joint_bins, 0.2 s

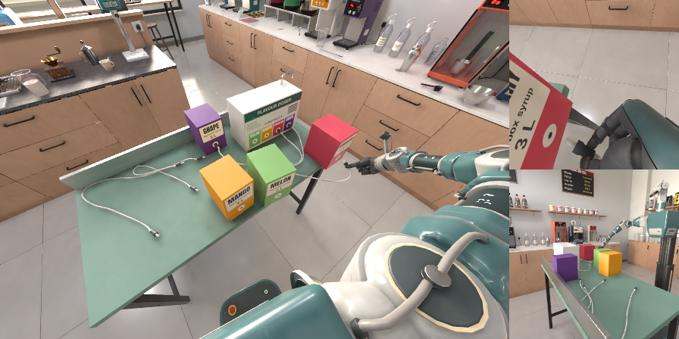R joints 75 88 -126 64 -24 21 -150, 398 -645 54, 50 53 -68, 19 -84 -51, 3, tips 16 34 125, 16 58 125, 7 45 62, -10 43 56, -22 42 51. Torso joints 831. Base. Camera 120 -37 685, 56 -24 -80, -40 -92 0

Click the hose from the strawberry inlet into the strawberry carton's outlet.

126 126 129 124 136 131 119 0 128 128 128 128 128 128 128 128 128 128 128 128 128 128 128 128 128 128 128
